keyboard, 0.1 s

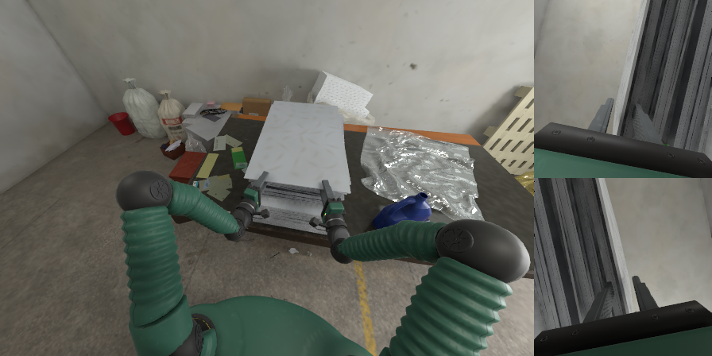R 235 563 467, 0 0 100, 0 -100 0, 36. L -7 564 516, 40 1 92, 0 100 -1, 36. Base. Camera 939, 0 74 68, 100 0 0

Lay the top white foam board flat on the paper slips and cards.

L> d1 w1
